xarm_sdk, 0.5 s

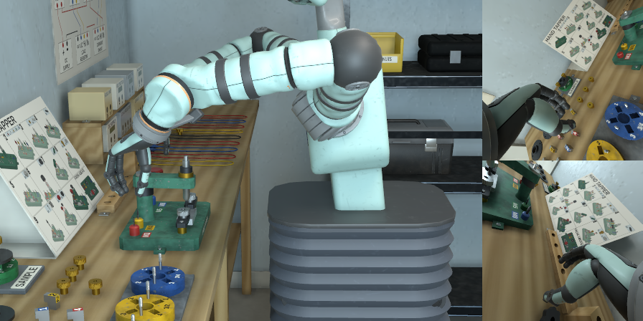R 484 -254 101, -1 1 -100, 74 67 0, 56, tips 13 5 104, 20 74 106, 6 74 105. L 402 454 218, 0 0 -100, -94 34 0, 19, tips 13 -24 105, 20 -55 105, 5 -55 105. Base. Camera 127 1760 617, 6 -96 -26, -100 -6 -1
right.set_servo_cartesian([484.3, -253.5, 101.2, -179.9, -0.7, 132.0])
right.set_gripper_position(588)
right.move_thumb(12.6, 5.3, 104.5)
right.move_index(20.2, 73.7, 105.7)
right.move_middle(5.6, 73.6, 105.4)
left.set_servo_cartesian([402.5, 453.5, 218.5, -179.9, -0.1, -110.0])
left.set_gripper_position(197)
left.move_thumb(12.5, -23.9, 104.6)
left.move_index(20.1, -55.4, 105.2)
left.move_middle(5.3, -54.9, 105.0)
base.move(0.0, 0.0, 0.0)

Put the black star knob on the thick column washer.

right.set_servo_cartesian([509.7, -319.7, 63.1, -179.9, 0.0, 130.2])
right.set_gripper_position(592)
right.move_thumb(12.7, 5.0, 104.5)
right.move_index(20.2, 73.9, 105.7)
right.move_middle(5.6, 73.8, 105.5)
left.set_servo_cartesian([402.7, 453.5, 218.4, -180.0, 0.0, -110.0])
left.set_gripper_position(205)
left.move_thumb(12.4, -23.1, 104.4)
left.move_index(20.1, -55.6, 105.3)
left.move_middle(5.2, -54.7, 104.6)
base.move(0.0, 0.1, 0.0)
